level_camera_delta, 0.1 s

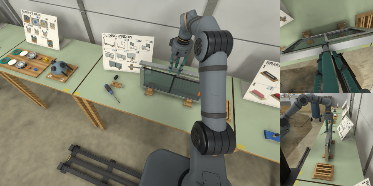R 219 601 592, 1 100 0, 98 -1 19, 44. Base. Camera 879, 0 82 57, 100 0 0

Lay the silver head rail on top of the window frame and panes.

R504497498501500501491 B500499500
